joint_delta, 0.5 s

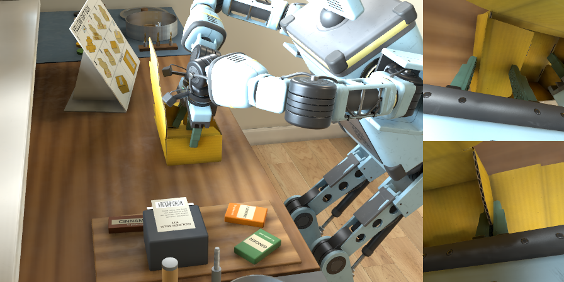R joints 141 32 -116 115 -108 68 -90, 539 -135 18, 40 -3 -92, -6 -100 0, 3. L joints 137 28 -101 97 103 -68 62, 541 57 77, 8 -28 -96, -10 -96 27, 55. Torso joints 300. Base. Camera 899 1407 823, -26 -84 -48, -96 28 2

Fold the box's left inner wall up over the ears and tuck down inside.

R487497491496483489502497 L522442412562290516669484 B500500500
